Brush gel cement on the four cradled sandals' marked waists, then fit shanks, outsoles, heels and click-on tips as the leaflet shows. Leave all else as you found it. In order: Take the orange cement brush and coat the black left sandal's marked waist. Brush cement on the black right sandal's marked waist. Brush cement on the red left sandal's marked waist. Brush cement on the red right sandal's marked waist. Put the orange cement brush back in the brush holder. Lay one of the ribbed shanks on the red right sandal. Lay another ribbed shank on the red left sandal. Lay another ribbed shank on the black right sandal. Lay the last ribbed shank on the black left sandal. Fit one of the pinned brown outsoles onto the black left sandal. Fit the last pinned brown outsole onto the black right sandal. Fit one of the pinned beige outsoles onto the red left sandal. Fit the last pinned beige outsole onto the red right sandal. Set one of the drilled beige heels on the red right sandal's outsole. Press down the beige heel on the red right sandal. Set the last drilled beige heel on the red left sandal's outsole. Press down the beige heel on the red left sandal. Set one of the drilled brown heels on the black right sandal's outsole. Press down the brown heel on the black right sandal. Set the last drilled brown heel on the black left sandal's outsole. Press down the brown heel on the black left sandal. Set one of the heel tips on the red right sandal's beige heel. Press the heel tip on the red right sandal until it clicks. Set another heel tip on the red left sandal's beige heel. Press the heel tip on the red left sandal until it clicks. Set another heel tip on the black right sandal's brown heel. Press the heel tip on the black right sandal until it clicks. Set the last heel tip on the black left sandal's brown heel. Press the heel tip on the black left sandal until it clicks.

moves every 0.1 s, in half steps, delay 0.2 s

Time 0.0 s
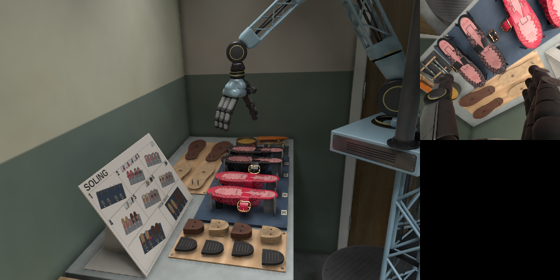C520 R523594567499600500419500442152t500408676i530590678m500590678r470590678e617458560

hold
E510506
E536519
E570538
E601554
E616562
E610559
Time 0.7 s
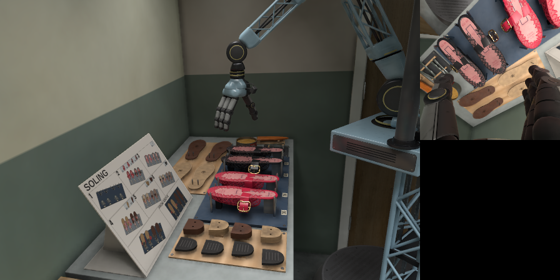C520 R523594567499600500419500442152t500408676i530590678m500590678r470590678e617458560

E583544
hold
hold
hold
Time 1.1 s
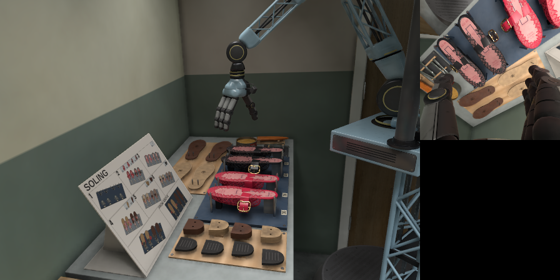C520 R523594567499600500419500442152t500408676i530590678m500590678r470590678e617458560

hold
hold
hold
hold
B500500502
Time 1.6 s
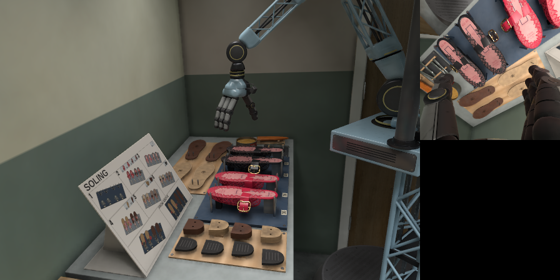C520 R523594567499600500419500442152t500408676i530590678m500590678r470590678e617458560

B500500509
B500500520
B500500531
R499500496 B500500541
B500500550
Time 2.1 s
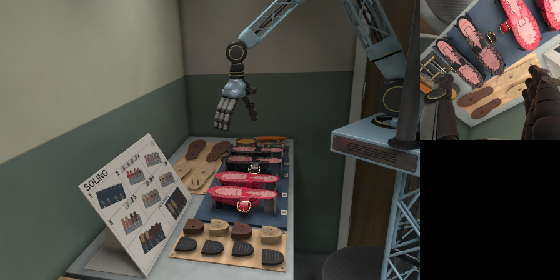C520 R521594562499600500421499439152t500408676i530590678m500590678r470590678e615458557

B500500559
B500500566
B500500572
R502500498 B500500577
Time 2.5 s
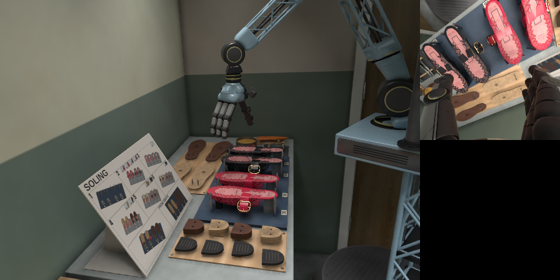C520 R517594539499600500430499428152t500408676i530590678m500590678r470590678e610458547

B500500580
B500500582
R500498500 B500500582
B500500582
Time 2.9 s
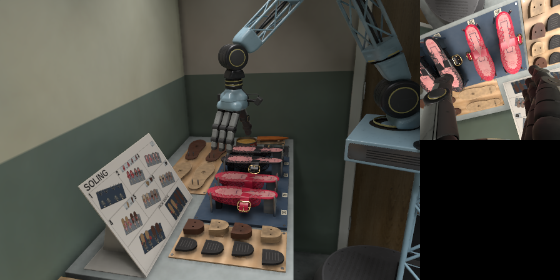C520 R516594504499600500447500415152t500408676i530590678m500590678r470590678e606458532

B500500579
B500500574
B500500568
R499500502 B500500562
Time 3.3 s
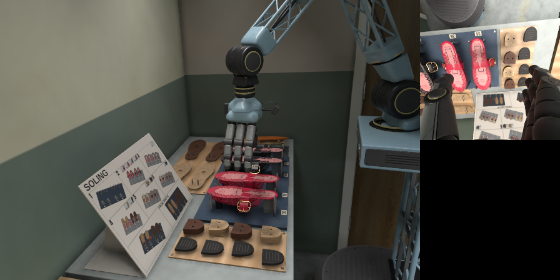C520 R524594469499600500468500405152t500408676i530590678m500590678r470590678e605458516

B500500554
R499500502 B500500545
B500500535
R498500504 B500500525
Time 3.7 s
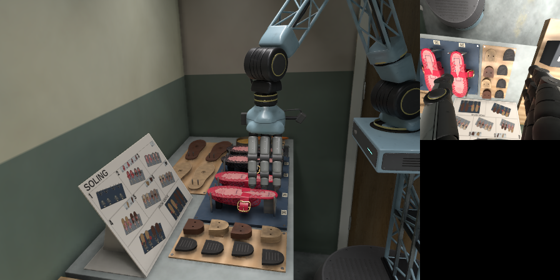C520 R534594445499600500484500401152t500408676i530590678m500590678r470590678e606458505

B500500513
R498500504
hold
hold
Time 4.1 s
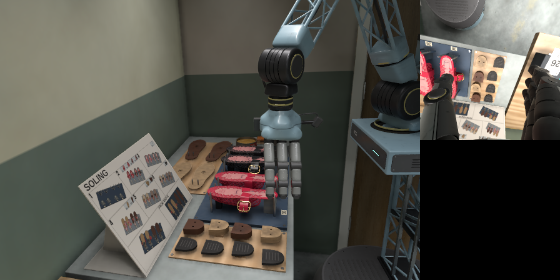C520 R539594436499600500490500401152t500408676i530590678m500590678r470590678e607458502

hold
E498500
E483497
E455492
E419485
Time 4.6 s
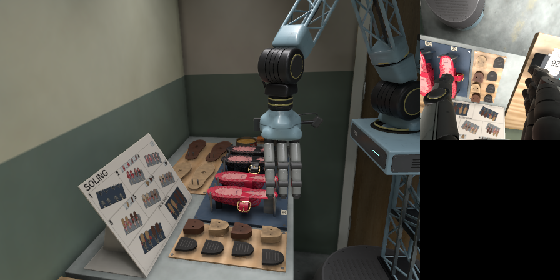C520 R538594437499600500490500401152t500408676i530590678m500590678r470590678e607458502

E386478
E363474
E356472
E364474
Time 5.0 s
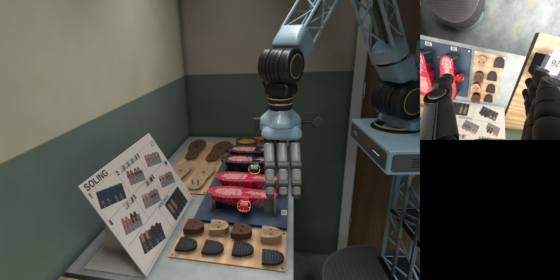C520 R538594437499600500490500401152t500408676i530590678m500590678r470590678e607458502

E387478
E422485
hold
hold
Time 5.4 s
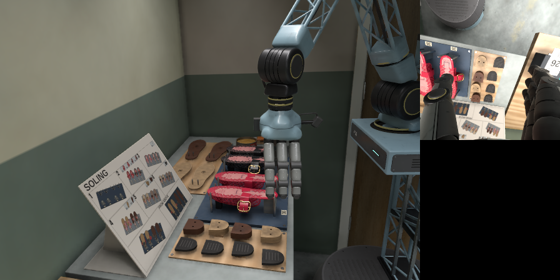C520 R538594437499600500490500401152t500408676i530590678m500590678r470590678e607458502

hold
hold
hold
hold
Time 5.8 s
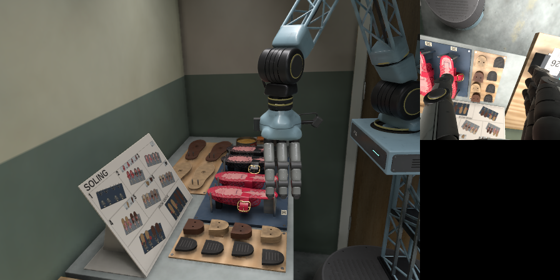C520 R538594437499600500490500401152t500408676i530590678m500590678r470590678e607458502

hold
R501500506500502500500t500503500i500496500m500496500r500496500
R502502512500506500500t500507500i500493500m500493500r500493500
R505506536500514500500t500510500i500490500m500490500r500490500
R509510559500524500500t500511499i500490499m500490499r500490499
R515514587500534500500t500509499i500490499m500490499r500490499
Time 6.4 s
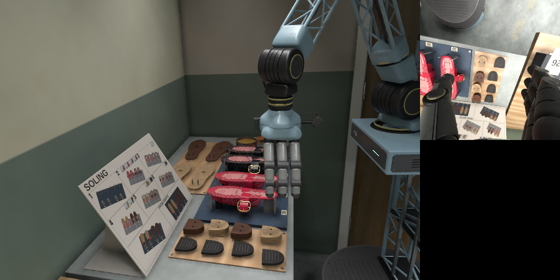C520 R539594438499600500487500401149t500413677i530584679m500584679r470584679e608458503

R518514602500542500500t500508500i500490500m500490500r500490500
R520518614500546500500t500507500i500490500m500490500r500490500
R518518615500546500500t500507500i500489500m500489500r500489500
R519520617502546499500t500507500i500488500m500488500r500488500
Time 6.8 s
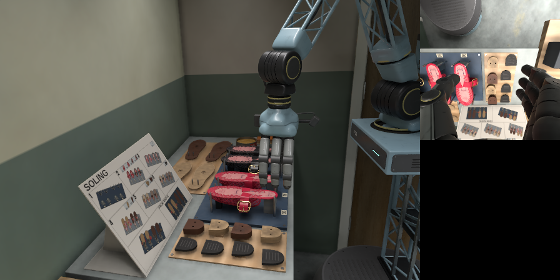C520 R541597456499600499463499407125t500423676i530572678m500572678r470572678e615454509

R518520615502548499500t500507499i500488500m500488500r500488500
R519520617502548499500t500508499i500488500m500488500r500488500
R519518617502548499500t500508499i500488500m500488500r500488500
R519518617502546499500t500509500i500488500m500488500r500488500
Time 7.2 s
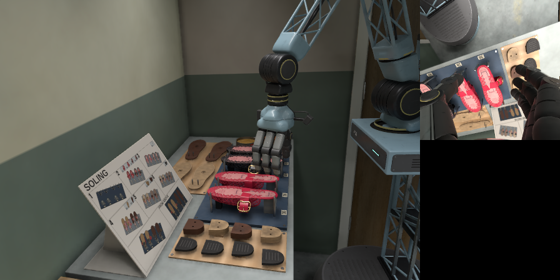C520 R545602479499600499435499424103t500431676i530558678m500558678r470558678e621451515

R518518615502546499500t500510500i500495500m500495500r500495500
R518520615502548499500t500511500i500495500m500495500r500495500
R518518615501548502500t500511500i500497500m500497500r500497500
R520520614503546501500t500510500
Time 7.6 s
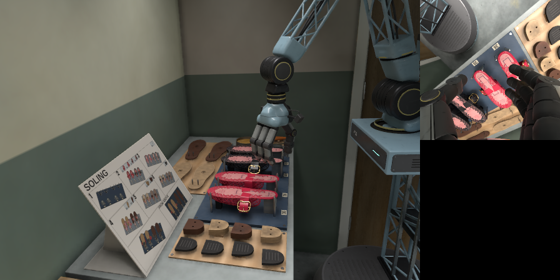C520 R549605503500600500414500449082t500441676i530547678m500547678r470547678e624450520

R520520614502546499500t500504500i500497500m500497500r500497500
R518520615502548499500t500516498i500490499m500490499r500490499
R517520616502548499500t500502500i500499500m500499500r500499500
R519520617503546501500t500504500i500499500m500499500r500499500
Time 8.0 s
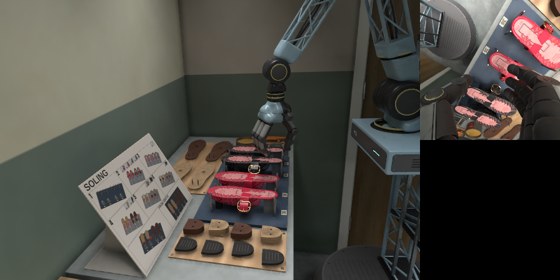C520 R553609525500600500402500480070t500450676i530544678m500544678r470544678e624450525

R518520615503546501500t500497501i500505501m500505501r500505501
R518520615502546499500i500503500m500503500r500503500
R518518615502548499500
R518520615502548499500
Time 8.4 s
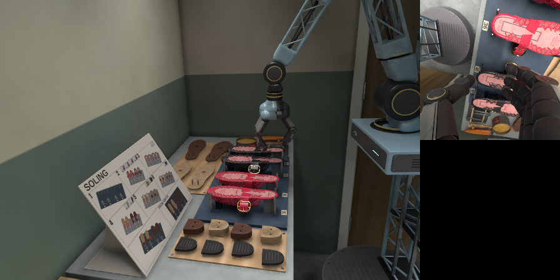C520 R556613549499600500401499513064t500455676i530542678m500542678r470542678e621451531

R518520615503548501500
R518520615503546501500
R517518616503546501500
R518520615500546500500
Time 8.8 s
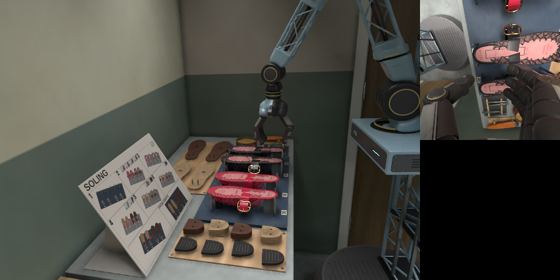C520 R560618572500600500411500545066t500454676i530543678m500543678r470544678e616454539

R518520615500548500500
R518520615502548499500
R518520615502546499500
R518520615503546501500
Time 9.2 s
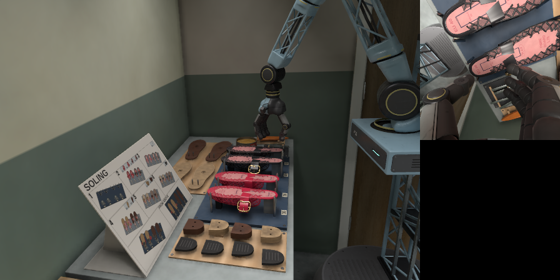C520 R564622595500600500430500572066t500454676i530544678m500544678r470544678e610459549

R519522617503546501500
R517526613504546500500
R516530611504546500500
R516536611507546501500
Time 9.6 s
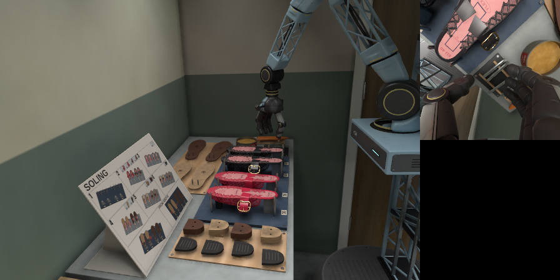C520 R568626619500600500457500590066t500454676i530544678m500544678r470544678e603466561

R518536610508546502500
R516538607508544502500
R516536602507542501500
R515532587505536502500
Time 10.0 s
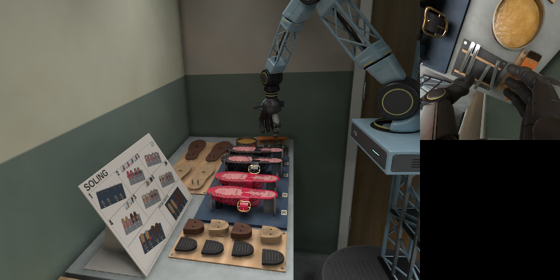C520 R571633641500600503488497599066t500454676i530544678m500544678r470544678e596475573

R511524567505528502500
R506512540505516502500
R501506520504508500500
hold
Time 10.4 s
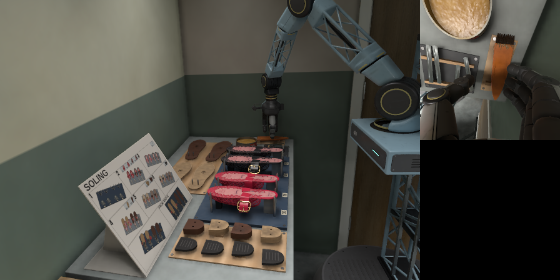C520 R574639658501600506511494599066t500454676i530544678m500544678r470544678e592483580

hold
hold
hold
hold
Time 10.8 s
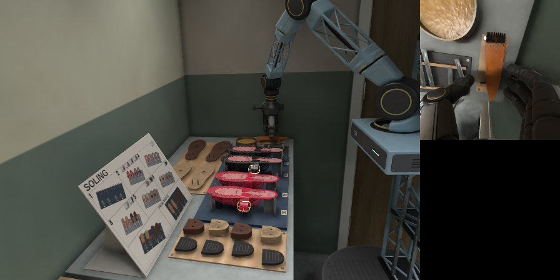C520 R574639659501600507513493599066t500454676i530544678m500544678r470544678e592483580

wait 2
R499498498
R498498496
hold
R500500500
hold
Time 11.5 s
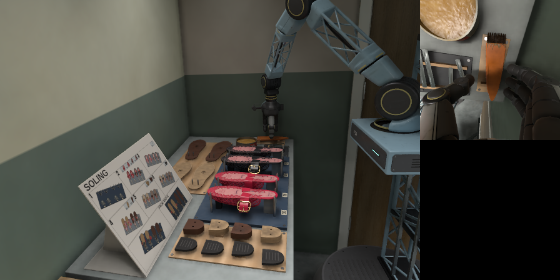C520 R574639658501600507513493599066t500454676i530544678m500544678r470544678e592483580

hold
R500502500t500504500i500497500m500497500r500497500
R499506503i500498500m500498500r500498500
R499514507t500511498i500494499m500494499r500494499
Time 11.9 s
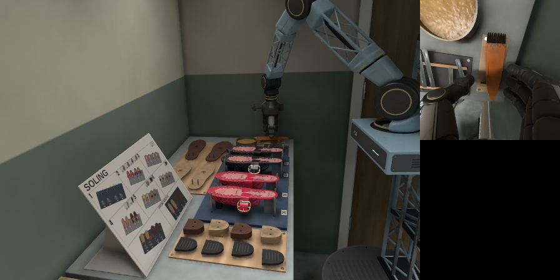C520 R574639659501600507513493599066t500454676i530543678m500543678r470543678e592483580

R497524511t500502500i500498500m500498500r500498500
R495530512t500506499i500496500m500496500r500496500
R496532509t500497501i500500501m500500501r500500501
R497528504
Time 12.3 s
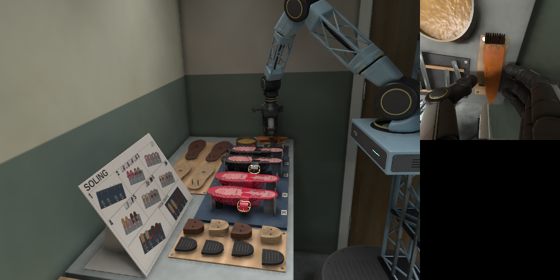C520 R573643661501600507513493599056t500460675i530539678m500539678r470539678e590486583

R500522500
R498510501t500498500
hold
R500500500
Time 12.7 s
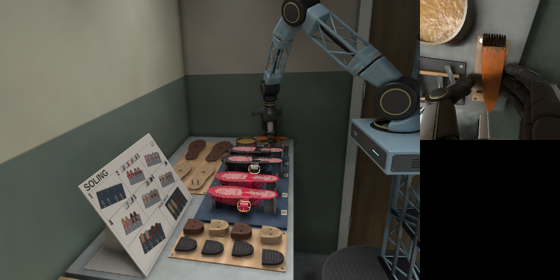C520 R573648661501600507513493599058t500458676i530540678m500540678r470540678e589489585

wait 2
Rt500504500i500496500m500496500r500496500
Rt500507500i500493500m500493500r500493500
Rt500510500i500490500m500490500r500490500
Rt500512500i500489500m500489500r500489500
Rt500512500i500488500m500488500r500488500
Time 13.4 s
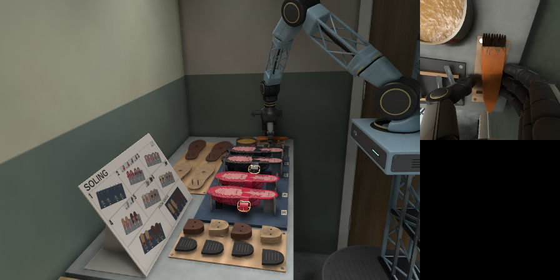C520 R573648661501600507513493599047t500463676i530534678m500534678r470534678e589489585

Rt500504499i500498499m500498499r500498499
Rt500513496i500495498m500494498r500495498
Rt500522491i500491496m500490496r500491496
Rt500524491i500488496m500488496r500489496
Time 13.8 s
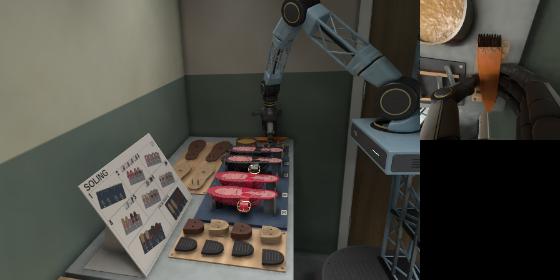C520 R573648661501600507513493599039t500467676i530529678m500529678r470529678e589489585

Rt500525491i500486496m500486496r500487496
Rt500524492
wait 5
R500496500
R500492500
R500482500
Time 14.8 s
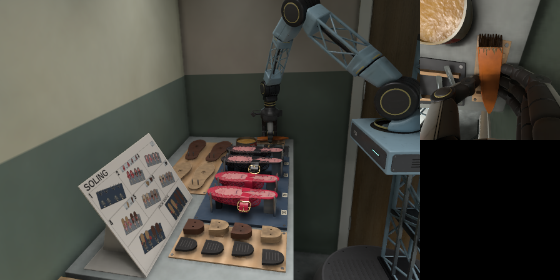C520 R573648661501600507513493599037t500469675i530529678m500529678r470529678e589489585

R499470498
R494456494498500496500
R489446488496502488500
R479446477496504480500
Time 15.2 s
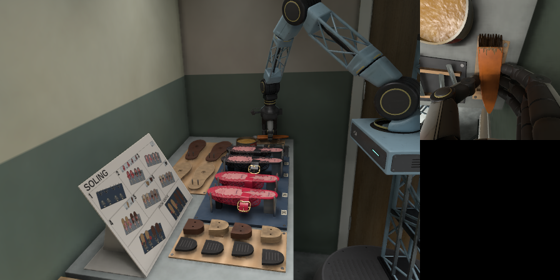C520 R573644661501600507513493599037t500469675i530529678m500529678r470529678e590486582

R467450468496504471500
R462458459494506463500
R459464456492506459500
R459468456493506458500
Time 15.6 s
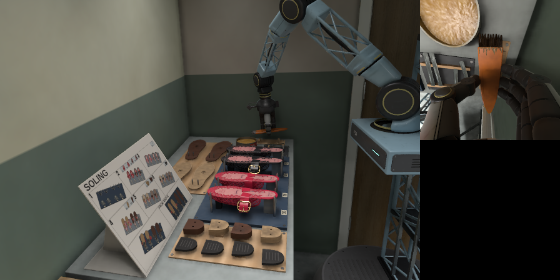C520 R568633656515599504515494599037t500469675i530529678m500529678r470529678e579488570

R459470456493506458500
R457472453493506456500
R458474455491506457500
R462476459492506464500
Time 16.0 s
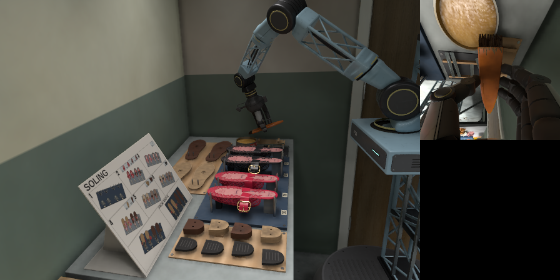C520 R561626647542591498517494598037t500469675i530529678m500529678r470529678e566498560

R471480468493506470500
R481486476495504478500
R491494487
R497498495499500494500
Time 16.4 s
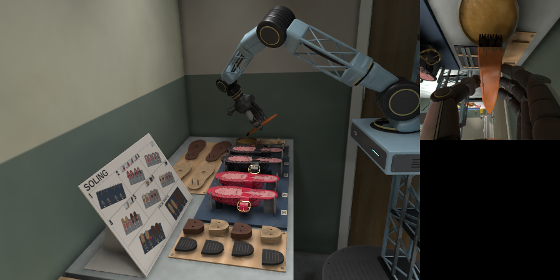C520 R555621639561579492520495598037t500469675i530529678m500529678r470529678e558508557

hold
hold
hold
hold
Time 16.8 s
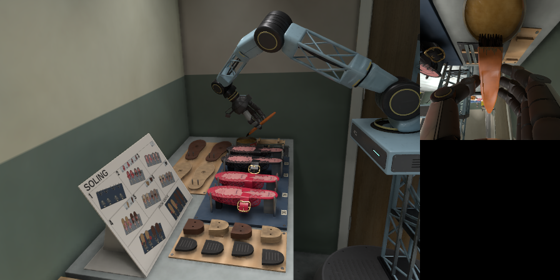C520 R554621638565576491520495598037t500469675i530529678m500529678r470529678e557509557

hold
R498502501
R498504501
R496512502500502500500
R495522503
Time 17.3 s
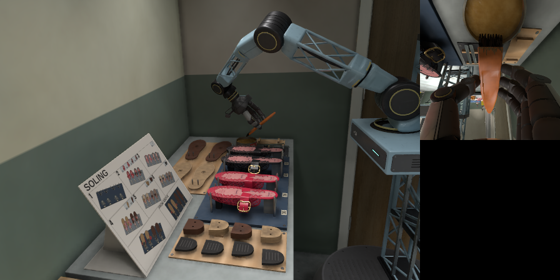C520 R554621638564576491520495598037t500469675i530529678m500529678r470529678e557510557

R494532506503502501500
R491540505503502501500
R491538505503502501500
R491534505503502501500
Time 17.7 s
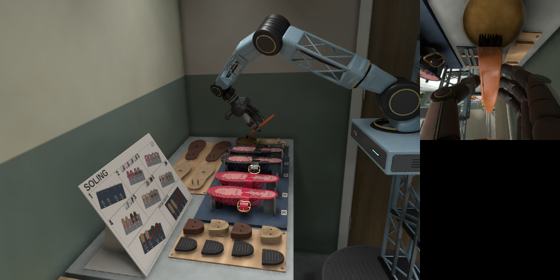C520 R553626639564576491521494598037t500469675i530529678m500529678r470529678e555514559

R494524506
R496514502
R498506501
hold
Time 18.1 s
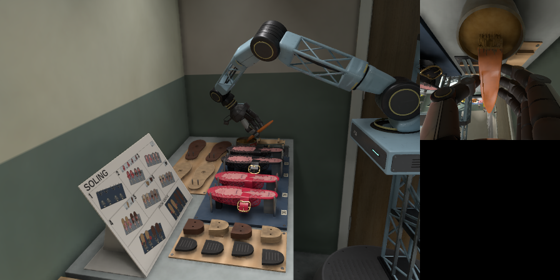C520 R551632640564576491522493597037t500469675i530529678m500529678r470529678e554518560

R500498500
R502492499
R504480498
R506468494
